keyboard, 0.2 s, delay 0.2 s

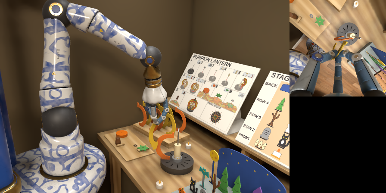R 50 403 888, 12 98 13, 72 1 -70, 0, tips 0 -8 146, 5 5 145, -5 5 146. Base. Camera 616, 0 33 95, 100 -1 0

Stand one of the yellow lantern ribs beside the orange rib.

> d10 f18 s1 i2 e5 l3 z33
